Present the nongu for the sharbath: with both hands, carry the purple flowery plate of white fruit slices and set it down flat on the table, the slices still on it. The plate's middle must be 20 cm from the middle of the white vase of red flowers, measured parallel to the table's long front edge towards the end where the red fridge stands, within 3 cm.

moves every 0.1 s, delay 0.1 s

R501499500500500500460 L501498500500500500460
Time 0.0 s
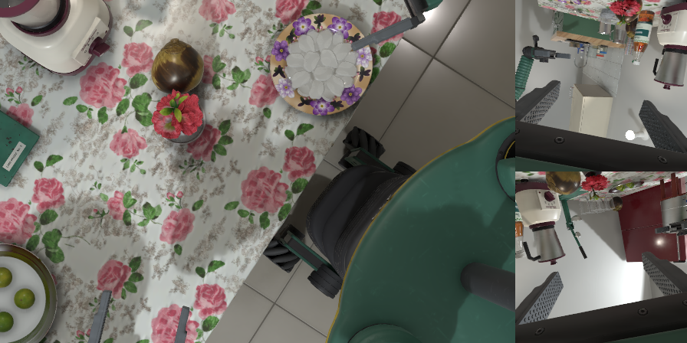C587 R532765324409507459541502409110e604689322 L459760211520507598403492521110e503703135

R502500500502500500460 L504500503500500502460
R504502500504500500460 L508502507499501504460
R508506500508500500460 L515506516498501508460
R512511500513500501460 L523511526498502512460
R516515500517500501460 L531517534497503516460
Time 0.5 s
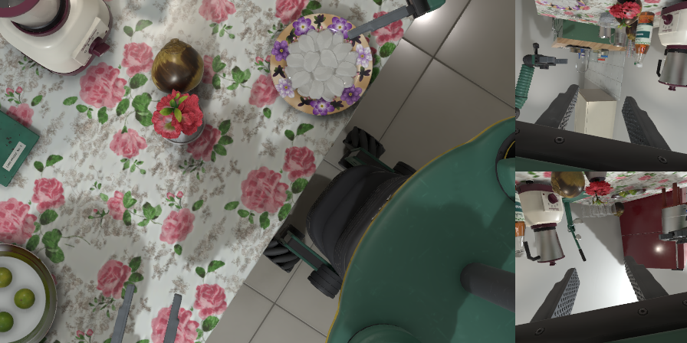C587 R534768324409511460541510409056e605689322 L463763216521511597404484522054e503702136

R519519500520499500468 L536521539496503519469
R520520501521499500500 L538523542496504520500
R521522500521498500500 L539524542496505520500
R520523500520497500500 L539525542496505520500e494508500
R520523500520497500500 L539526541497506520500e490516497
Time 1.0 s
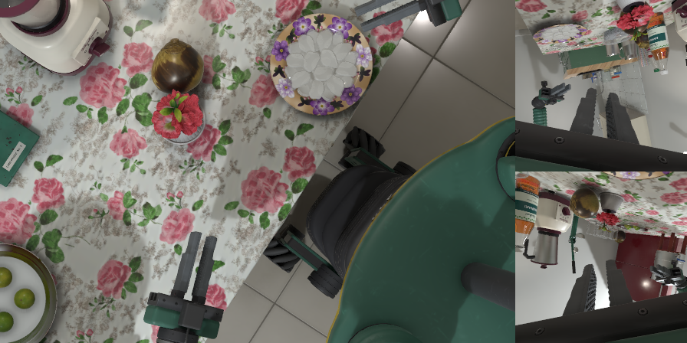C587 R543779324410523464543542420016e608689323 L481775237522523595416455531016e503700137

R521523500521496500500 L538527541497506520500
R521524500521496500500 L537528540497507520500
R520526500521495500500 L537529540497508521500
R519526500521495500500 L537529540497508521500
R518527500522494499500 L536530539497509521500
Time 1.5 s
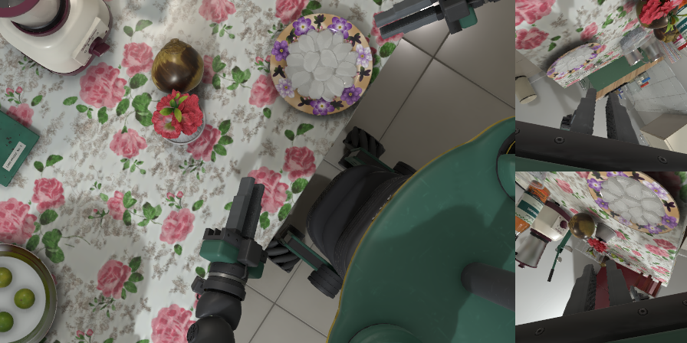C587 R554792324412535469547569445016e613692325 L501791259523535591443430542016e494714137

R517528499523493499500 L535532539497510522500
R515529499523492499500 L533533537498511523500
R512529500523491500500 L530533535499511523500
R509527499522491500500 L525530530499511522500
R505525499521492499500 L519527524499511520500
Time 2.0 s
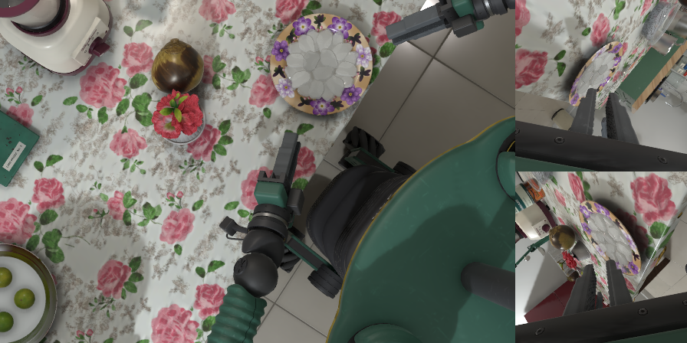C587 R561808324416547474552584484016e617698329 L518808279523547585483416551016e482745149

R501520498518493499500 L514522517499510517500
R498515498514494499500 L508517511499508514500
R498509498510495499500 L504510506500506510500
R498505498507497499500 L502506503500504506500
R499502498 L502502500500502503500
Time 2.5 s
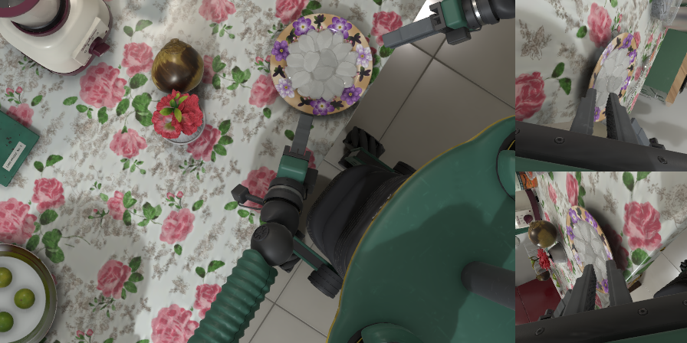C587 R561817324419554478553584512016e619702331 L523817287523554581513416552016e476752165

R500500499501499500500 L501500499
hold
hold
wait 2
L500498499
R501497498 L500497498
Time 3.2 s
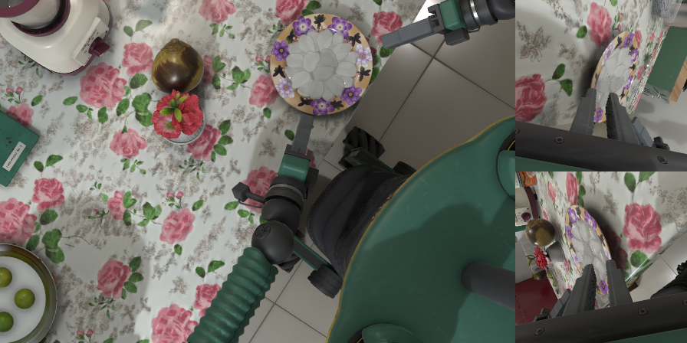C587 R561818324419554478553584514016e619703332 L523818287523554581515416552016e476752166

hold
hold
hold
R497505498 L501505501
R493511497 L501511504
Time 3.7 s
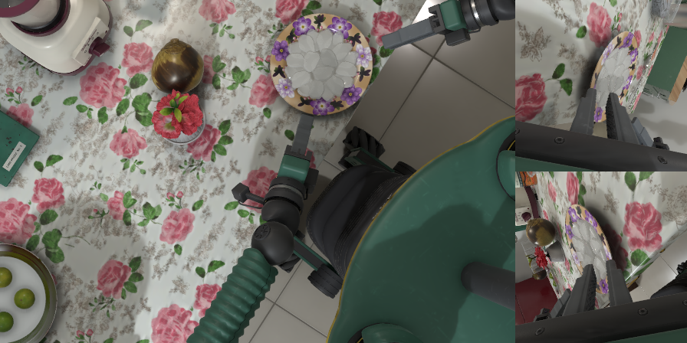C587 R561817324419554478553584514016e619702331 L523818287523554581515416552016e476752166

R488514496500501500500e494515508 L502514509
R486514496e493515508 L503514512
R485512495e493515507 L505512514
R486509495501500500500 L505509513
R490506496 L504506509
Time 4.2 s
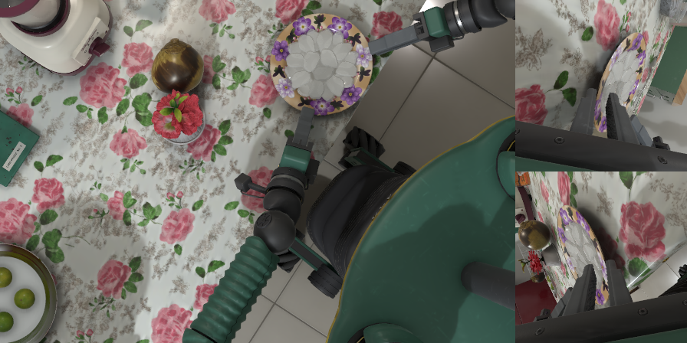C587 R555824322419554479553584513016e617709335 L524825292523554581515416552016e477759171

R494503497 L502503505
R497500498
L500499500
hold
hold
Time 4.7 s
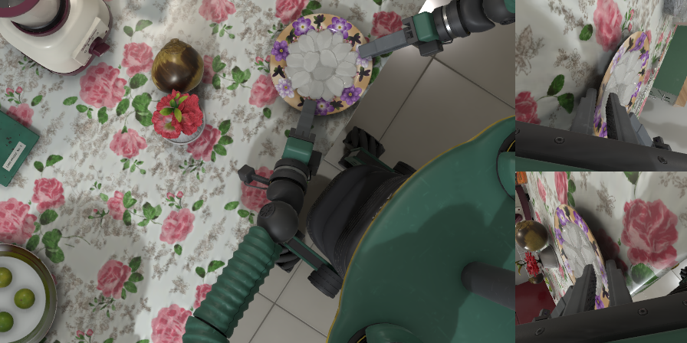C587 R552827321419555479553584514016e615712336 L525827295523554581515416552016e477762175

hold
hold
hold
R500498499500500500484 L500498499500500500484
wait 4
R500494498 L501494499
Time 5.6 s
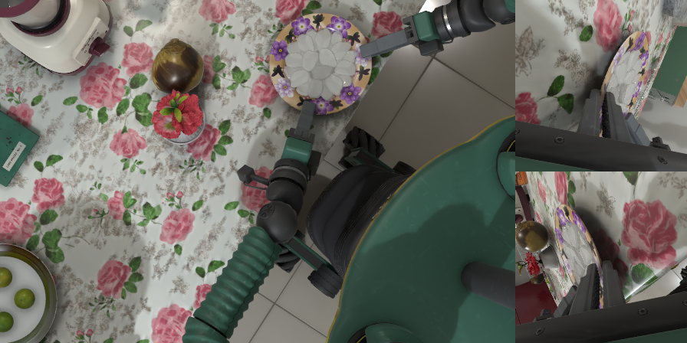C587 R552827321419554479553584513007e616712336 L525827295523554581514416552006e477762174

R500488498 L501488499
R498476497 L498476498
R494464496 L495463497
R488454493 L488454494
R481450490 L481450491e495440492
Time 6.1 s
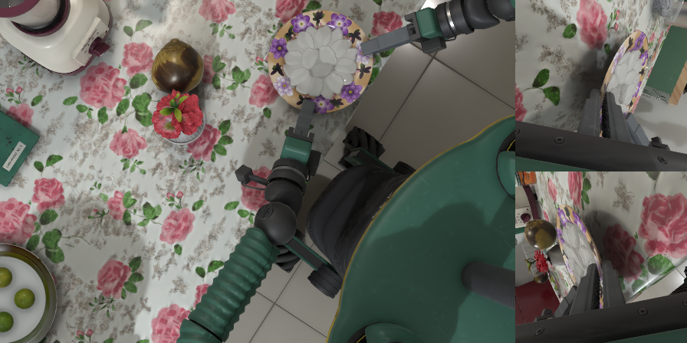C587 R551818321418554479552584513007e615703332 L524818295523554581514416552006e475754174

R472452487 L472452487e502432487
R466457484 L466456485
R460464481 L460463483
R456469479 L456469481
R453475478 L453476480
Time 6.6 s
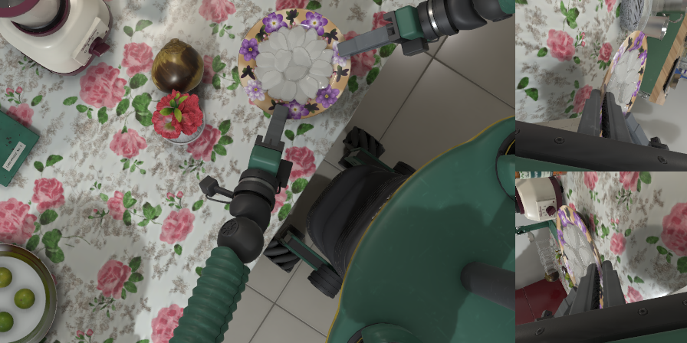C587 R535795315418554481553584512007e607682316 L508795288524554581513416552006e477720167

R451480478 L451481480
R450485477 L449486479
R449489476 L448490479
R453492478 L451494481
R459495480 L457496483
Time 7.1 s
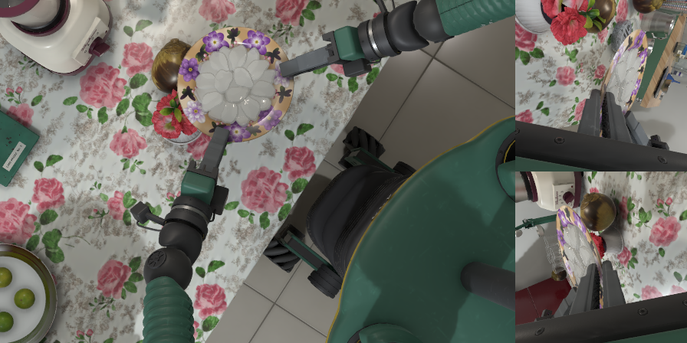C587 R509786303418554481553584513007e595677308 L483786277525553581514415552006e486700165

R470497485 L469498488
R481498490 L480499492
R492498494 L491499497
hold
hold
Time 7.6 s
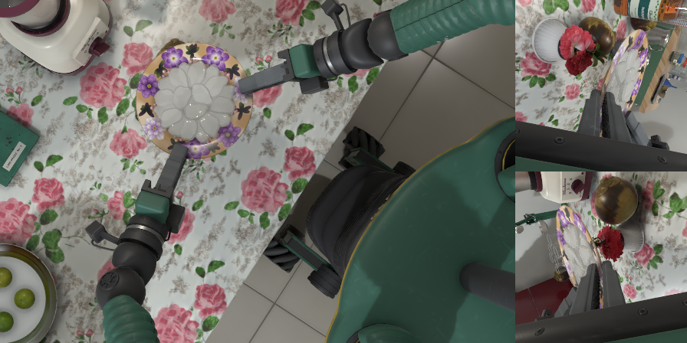C587 R495785297418554480553584513007e587679306 L468785270525553581514415552006e486700165

L500500502
hold
R501500498
hold
hold
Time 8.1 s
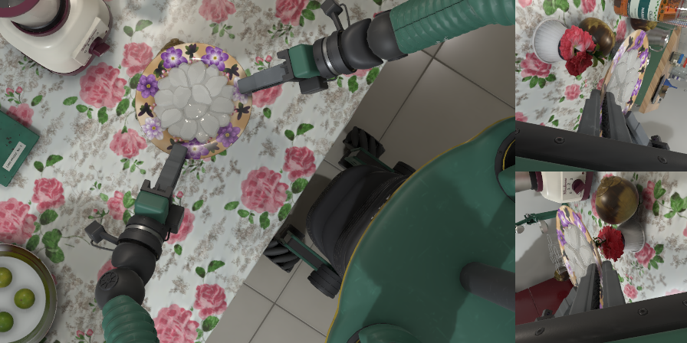C587 R494785297418554480553584513007e587679306 L468785270525553581514416552006e486700165

hold
B499502501
B495510509
B489523521
B484533529
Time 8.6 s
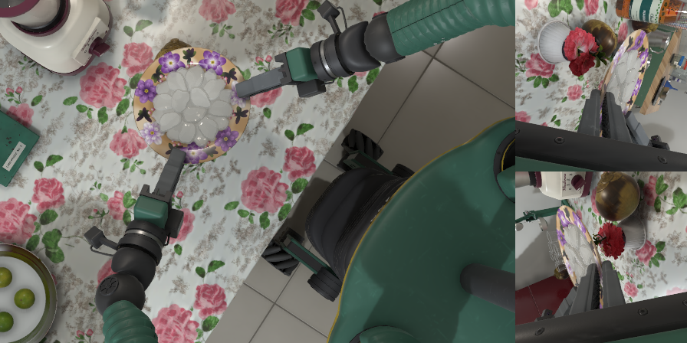C587 R493786294418554478552584513007e586679304 L467785267523554581513416553006e487699162

B484534529
B488524522
hold
hold
hold
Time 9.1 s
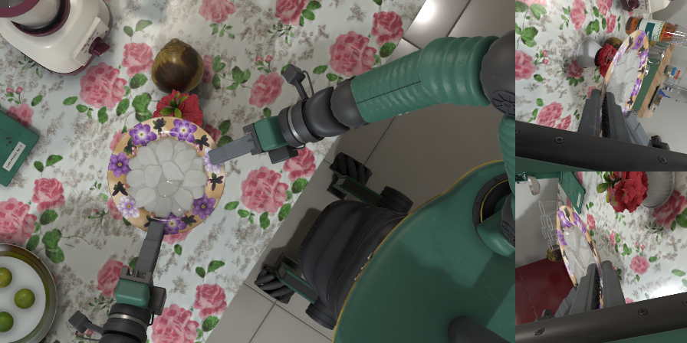C587 R483785268421555474552584519007e575679288 L459786239517552584508415552006e488700139

hold
hold
hold
hold
hold
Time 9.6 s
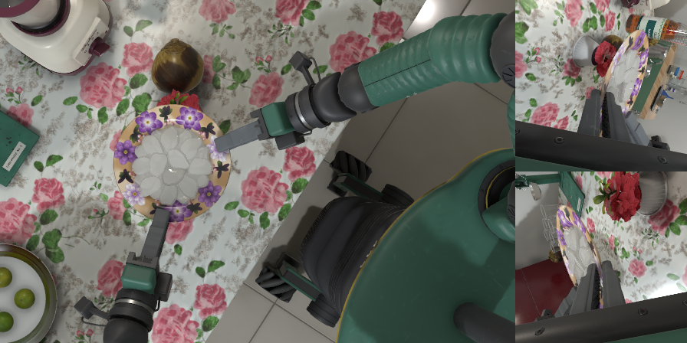C587 R485785272420554473551584517007e576679290 L461785243517554583509416553006e489699140

hold
hold
hold
hold
R497499496 L496500499
